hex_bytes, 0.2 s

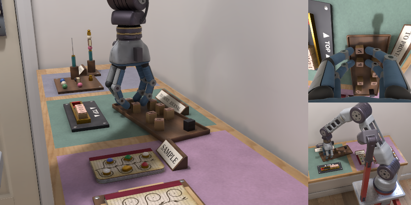R -60 257 832, 0 100 0, 87 1 49, 26, tips 18 -21 147, 18 21 146, -18 21 147, -18 -21 147. Camera 288, 0 30 95, 100 1 0

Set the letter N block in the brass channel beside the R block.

800800800800800800CA7800800800800800800800800800800800800
